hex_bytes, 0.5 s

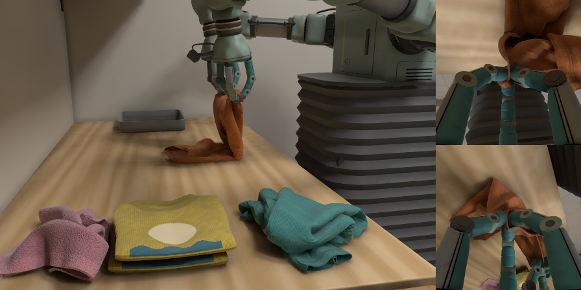R 17 127 1112, 17 98 -9, 63 -18 -76, 3, tips 0 -10 144, 8 4 143, -8 4 143. L 44 126 973, 12 98 14, -71 -1 70, 2, tips 0 10 144, 7 -4 143, -7 -4 143. Base. Camera 289, 0 24 97, 100 0 0

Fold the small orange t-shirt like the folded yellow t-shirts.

64F6E58987C386F805E2F8008008008008008008008008009B391289F84978B7F2E21800800800800800800800800800800800800
